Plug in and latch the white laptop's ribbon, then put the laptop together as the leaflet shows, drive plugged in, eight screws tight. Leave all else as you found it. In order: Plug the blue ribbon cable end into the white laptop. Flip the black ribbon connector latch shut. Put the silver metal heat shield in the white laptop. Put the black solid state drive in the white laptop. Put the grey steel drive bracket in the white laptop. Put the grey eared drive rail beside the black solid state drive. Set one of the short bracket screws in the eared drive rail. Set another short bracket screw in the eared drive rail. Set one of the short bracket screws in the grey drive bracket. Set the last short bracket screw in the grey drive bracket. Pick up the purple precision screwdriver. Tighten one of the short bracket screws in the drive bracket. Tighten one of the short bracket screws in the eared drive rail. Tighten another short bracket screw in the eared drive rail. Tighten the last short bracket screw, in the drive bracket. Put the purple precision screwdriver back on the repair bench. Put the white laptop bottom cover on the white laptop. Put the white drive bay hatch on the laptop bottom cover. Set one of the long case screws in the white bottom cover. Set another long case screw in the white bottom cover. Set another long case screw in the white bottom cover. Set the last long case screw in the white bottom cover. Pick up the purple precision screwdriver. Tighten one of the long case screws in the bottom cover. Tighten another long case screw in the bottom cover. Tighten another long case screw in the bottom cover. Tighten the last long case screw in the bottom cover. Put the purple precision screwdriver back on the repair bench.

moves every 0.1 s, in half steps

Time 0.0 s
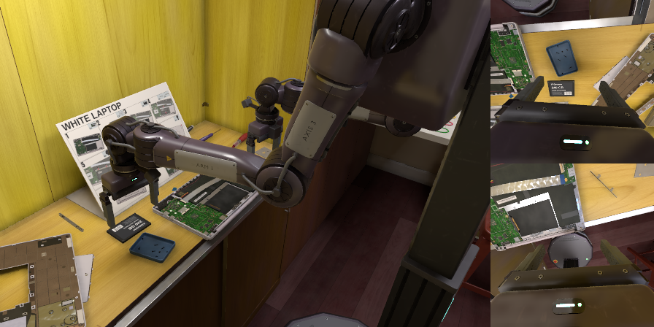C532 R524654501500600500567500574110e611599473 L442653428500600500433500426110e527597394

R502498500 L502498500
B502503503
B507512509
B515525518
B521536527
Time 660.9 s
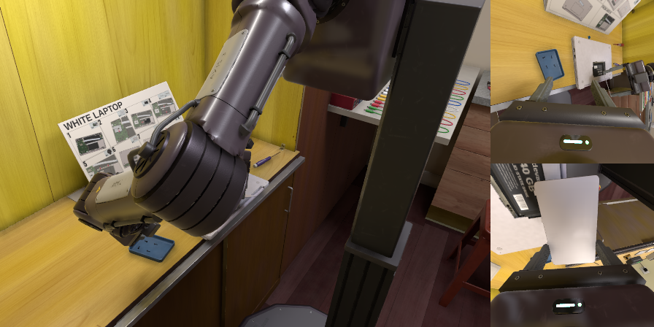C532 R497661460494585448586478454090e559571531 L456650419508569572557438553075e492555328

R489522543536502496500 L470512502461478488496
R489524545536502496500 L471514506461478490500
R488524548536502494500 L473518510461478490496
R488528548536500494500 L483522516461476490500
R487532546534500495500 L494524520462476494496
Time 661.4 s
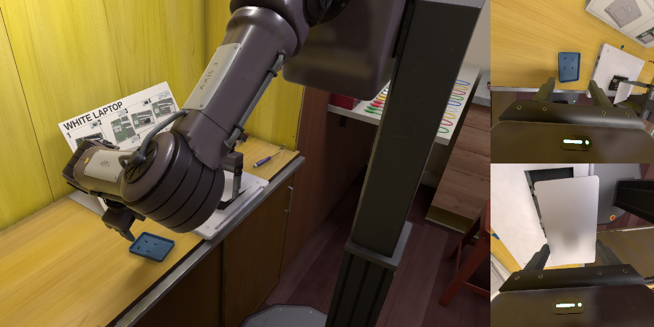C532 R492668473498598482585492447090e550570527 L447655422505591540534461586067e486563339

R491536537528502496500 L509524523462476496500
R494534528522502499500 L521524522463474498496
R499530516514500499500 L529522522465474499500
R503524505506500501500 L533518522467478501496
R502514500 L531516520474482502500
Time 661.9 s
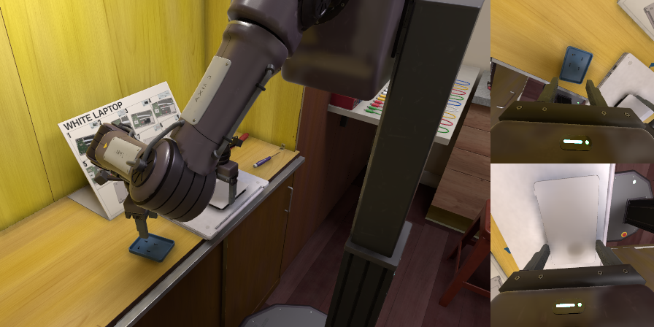C532 R491677479500600500584500446090e544571521 L452662428501600509512491599055e483574355

L527514519482488502496
R502498502500500500500 L524512515490494502500
L521508512496498501496
R502498500 L512504508
L505500503500500500496
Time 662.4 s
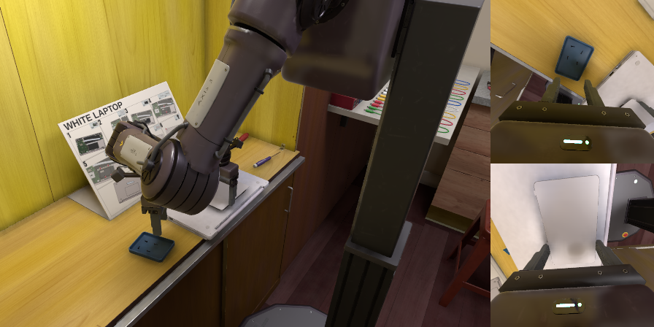C532 R491678480500600500584500446090e544572520 L457665432500600500505500600047e484578362

hold
L502500500500500500496
hold
L502498500500500500496
hold
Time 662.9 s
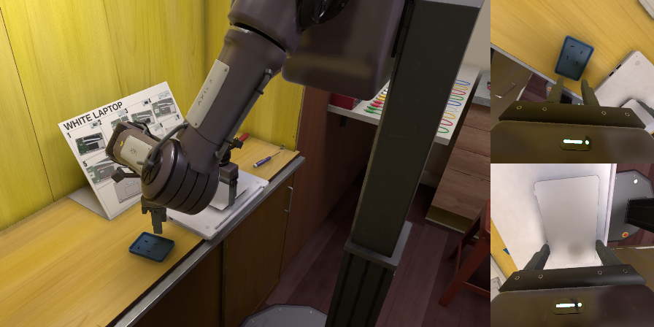C532 R491678479500600500584500446090e544572520 L457665432500600500505500600035e484578362

L502498500500500500496
hold
L502498500500500500496
hold
L502498502500500502496
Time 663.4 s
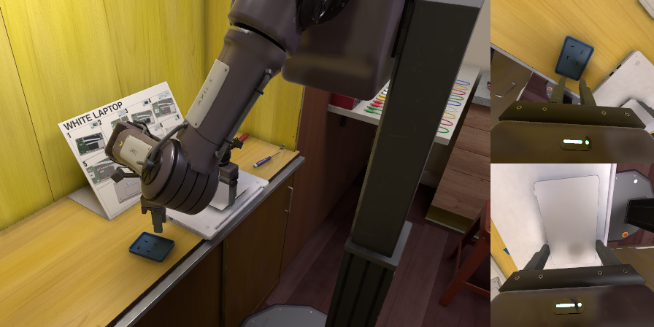C532 R491678479500600500584500446090e544572520 L457665431500600500505500600027e484578362

hold
L504500499500500500496
hold
L502498500500500500496
hold
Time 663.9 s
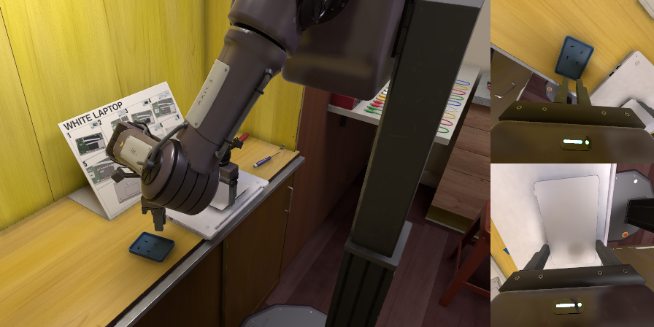C532 R491678479500600500584500446090e544572520 L457665432500600500505500600015e484578362

L502498500500500500496
hold
R502502500
R500508500
R500508500
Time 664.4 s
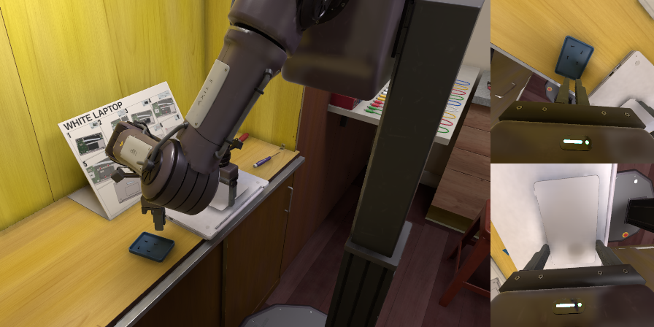C532 R490679480500600500584500446090e544572520 L457665431500600500505500600011e484578362

R500504500
R502502500 L502498502500500500503
R502504500
R502504502
R502502502
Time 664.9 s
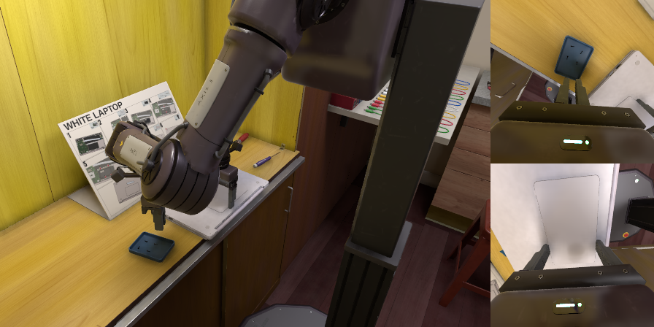C532 R490680479500600500584500446090e543572519 L457665432500600500505500600014e484578362

L502500500500500500496
hold
hold
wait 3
R502498502
R500496502
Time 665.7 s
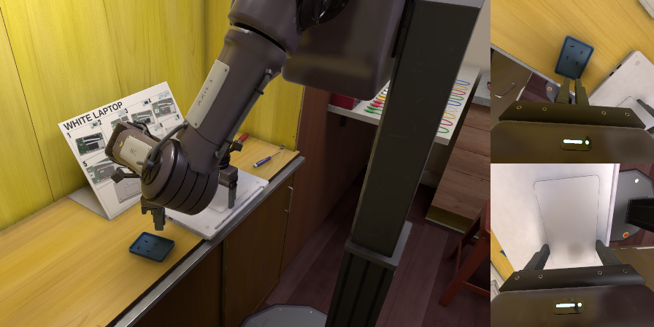C532 R490680479500600500584500446090e543572519 L457665432500600500505500600010e484578362

hold
hold
R502500502
hold
R502502502502498500500
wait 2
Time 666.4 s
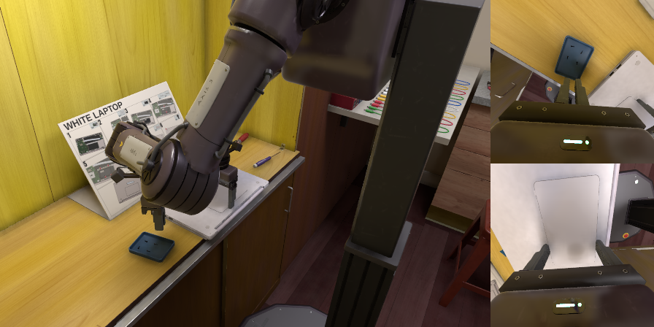C532 R490680479500600500584500446090e543572519 L457665431500600500505500600010e484578362

R500498502
R500496502
hold
hold
R500500502
hold
R500500502
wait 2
R500498502
R501496504
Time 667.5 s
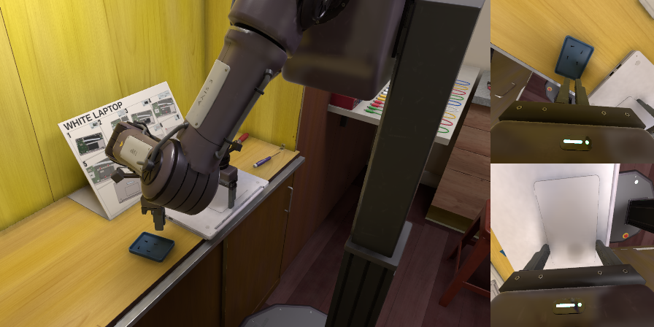C532 R490680479500600500584500446090e543572519 L457665432500600500505500600010e484578362

hold
hold
R500500502
hold
hold
R501500504
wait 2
R501500504500500500510
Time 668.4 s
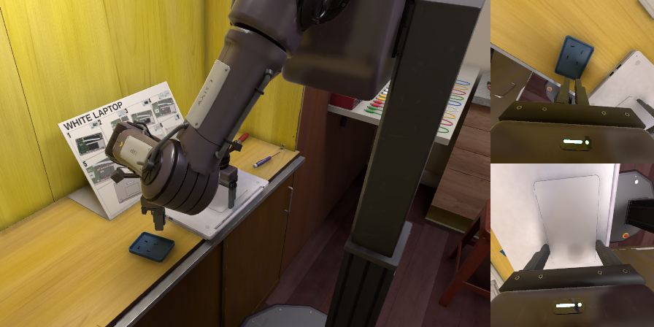C532 R490680479500600500584500446090e543572519 L457665431500600500505500600010e484578362

R501500504500500500506
hold
hold
hold
R502500500
hold
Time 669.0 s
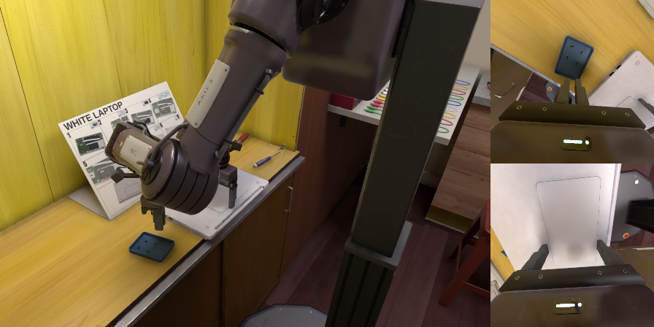C532 R490680480500600500584500446096e543572519 L457665432500600500505500600010e484578362

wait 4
R504492501
R505484505500500500496
R509486512
R514494516
R516500519
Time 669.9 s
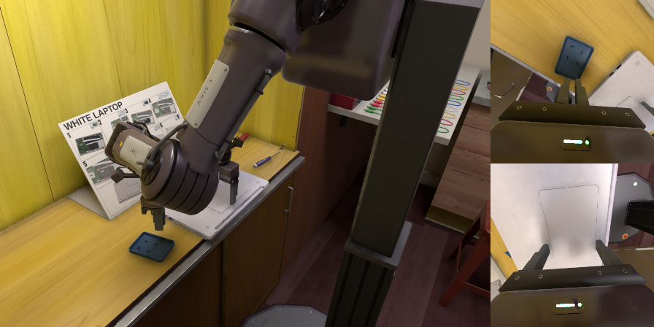C532 R492678482500600500584500446092e544571522 L457665432500600500505500600010e484578362

R516500519500500500496
R514498517
R514498516500500502496
hold
R504502501500500500496
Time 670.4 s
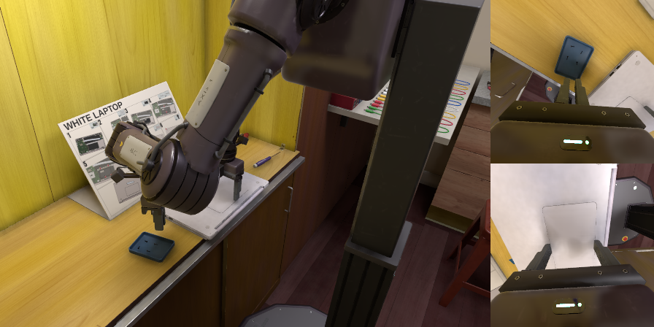C532 R495678486500600501584501446084e548570525 L457665432500600500505500600010e484578362

R502508500
R502516500500500500496 L502498500
R502518500
R502518502500500500496
R502526502
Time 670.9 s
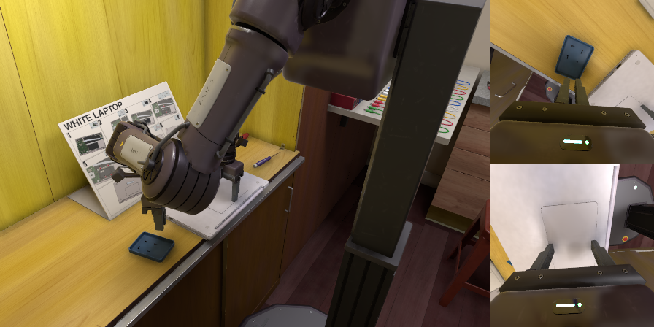C532 R494680486500600500584500446073e547571524 L457665431500600500505500600010e484578362

R502528502500500500496
R502522502
R502514502500500500496
R504510501
R504506501500500500496
